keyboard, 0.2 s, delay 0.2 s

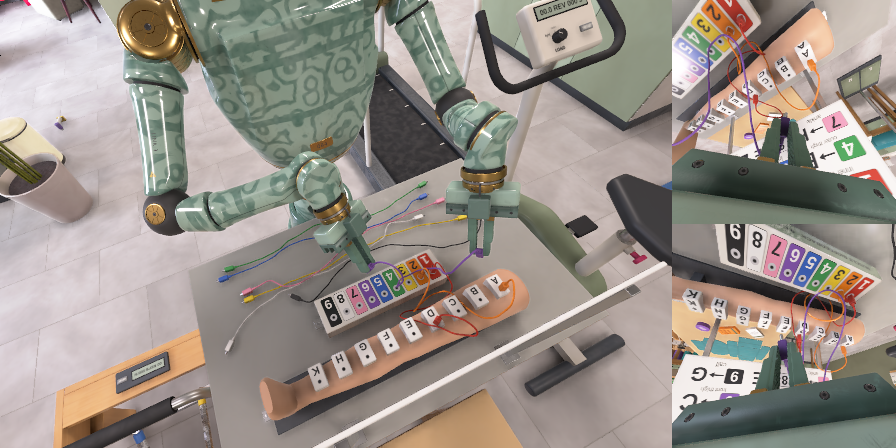R 11 588 280, 43 76 -49, 58 18 79, 11. L 221 532 278, 8 84 -53, 89 -30 -34, 11. Base. Camera 825, -7 84 54, 100 9 0

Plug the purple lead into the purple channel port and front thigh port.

R> f37 k2 e3 l5 x11 L> a3 f38 s13 k4 q5 j5 x11
